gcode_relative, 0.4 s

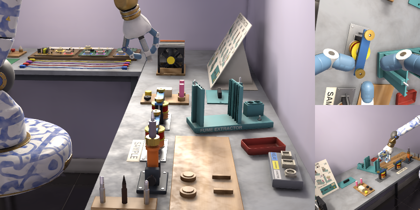R 382 397 217, 26 32 -91, 96 -20 20, 36, tips 0 -26 132, 22 13 133, -23 13 133. Camera 607 -996 525, -13 94 -31, 99 14 0

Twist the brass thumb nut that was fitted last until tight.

M2
